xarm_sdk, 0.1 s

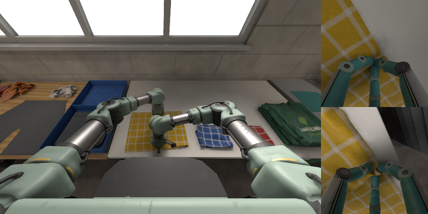R 356 10 836, -7 1 -100, -52 86 4, 14, tips 0 -13 147, 13 8 147, -13 9 147. L 619 19 837, 21 1 -98, 98 1 21, 4, tips 0 9 147, 11 -6 147, -8 -4 147. Base. Head 0 49. Camera 105 0 1502, 66 0 -75, 0 -100 0
right.set_servo_cartesian([355.7, 10.4, 836.2, 177.8, -3.0, -148.8])
right.set_gripper_position(82)
right.move_thumb(0.0, -13.5, 146.9)
right.move_index(13.4, 7.9, 146.7)
right.move_middle(-12.7, 8.9, 147.1)
left.set_servo_cartesian([618.6, 19.0, 837.0, 168.1, -0.2, 90.6])
left.set_gripper_position(25)
left.move_thumb(0.0, 9.0, 146.7)
left.move_index(10.7, -5.6, 147.2)
left.move_middle(-8.1, -4.0, 147.4)
base.move(0.0, 0.0, 0.0)
head.move(0.0, 48.6)

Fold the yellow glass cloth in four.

right.set_servo_cartesian([357.7, 9.4, 834.0, 177.8, -3.2, -148.8])
right.set_gripper_position(49)
right.move_thumb(0.0, -13.5, 145.9)
right.move_index(9.4, 4.9, 146.7)
right.move_middle(-12.7, 6.9, 147.1)
left.set_servo_cartesian([616.0, 18.7, 836.3, 168.1, -0.2, 90.6])
left.set_gripper_position(0)
left.move_thumb(0.0, 4.0, 146.7)
left.move_index(4.7, -2.6, 146.2)
left.move_middle(-2.1, -1.0, 146.3)
base.move(0.0, 0.1, 0.0)
